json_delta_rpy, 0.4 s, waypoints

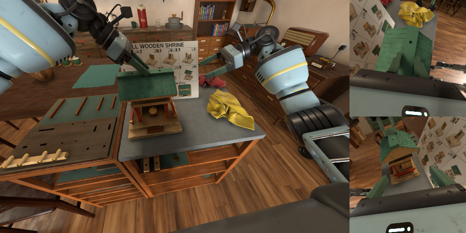R 657 -218 1027, 14 88 -45, 99 -16 -1, 110. L 643 18 1048, 3 -64 -77, -100 -4 -1, 34. Base. Head -10 46. Camera 218 -14 1232, 68 -12 -72, -17 -98 0

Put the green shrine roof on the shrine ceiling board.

{"right": {"position": {"x": -0.5, "y": -0.1, "z": 0.8}, "rotation": {"roll": -0.2, "pitch": -0.1, "yaw": -0.4}}, "left": {"position": {"x": -1.1, "y": -0.9, "z": -14.9}, "rotation": {"roll": 0.0, "pitch": -0.1, "yaw": 0.0}, "grip": 0.00}, "base": {"forward": -0.2, "left": 0.1, "turn_left": 0.0}}
